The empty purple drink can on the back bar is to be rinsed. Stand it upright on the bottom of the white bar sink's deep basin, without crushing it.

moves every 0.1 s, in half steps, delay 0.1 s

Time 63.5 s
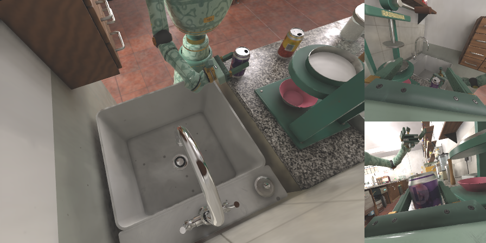C562 R556624384591471530531500405065e470632429 L602555401436511424425511565110e653568511

hold
hold
R499502502500500500515
hold
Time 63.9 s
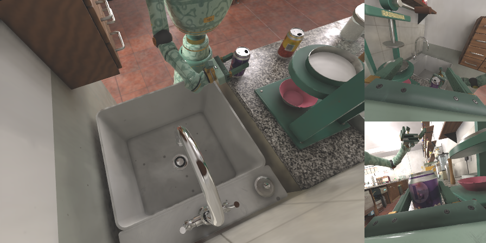C562 R557625384591471530531500405079e470632429 L602555401436511424425511565110e653568511

hold
hold
R500498500500500500519
hold
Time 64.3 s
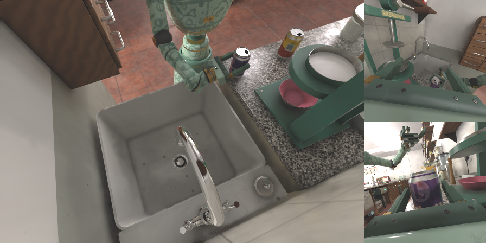C562 R557625384591471530531500405099e470632429 L602555401436511424425511565110e653568511

R496498498500500500506
R485496494
R472492488
R460486483
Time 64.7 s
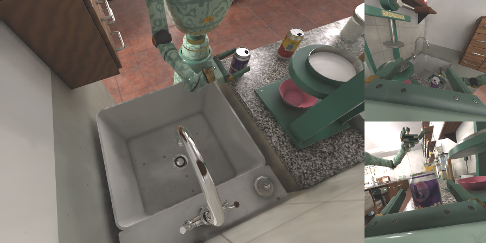C562 R554624382591471530531500405105e468632428 L602555401436511424425511565110e653568511

R453480478
R457472479
R464468482
R473472486
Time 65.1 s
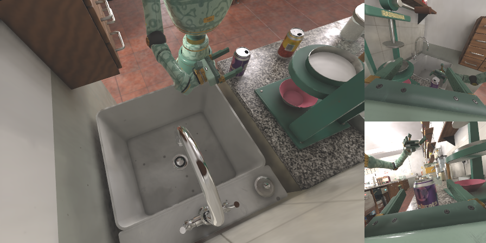C562 R544618378591471530531500405105e461630425 L602555401436511424425511565110e653568511

R482480492e493498495
R491490496
hold
hold
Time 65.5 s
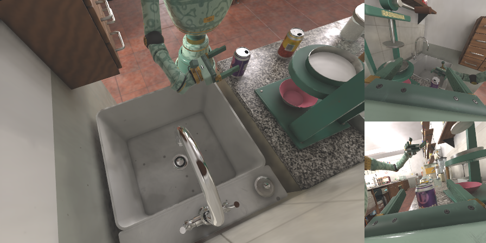C562 R542616376591471530531500405105e460630425 L602555401436511424425511565110e653568511

hold
R498498495493502501505
R496498489485506504500
R493498486478508506500
R492498483475510507500
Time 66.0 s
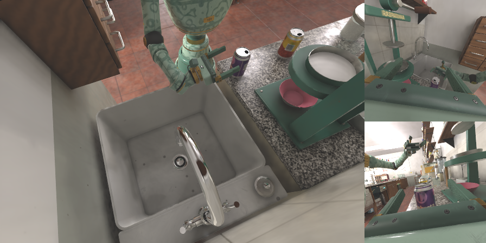C562 R542616375592474529529495404110e459630424 L602555401436511424425511565110e653568511

R492498479471510507500
R490500478468510508500
R490500478466512509500
R489498476466512509500
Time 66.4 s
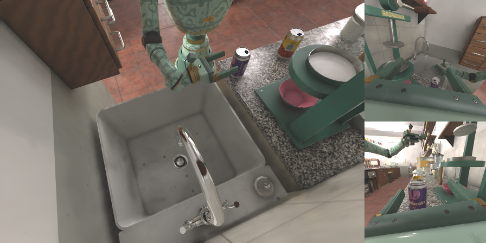C562 R539616370596487526522473406110e457628421 L602555401436511424425511565110e653568511

R489498476466510509500
R490498478464508508500
R490498478464508508500e503496493
R490498478466508509500
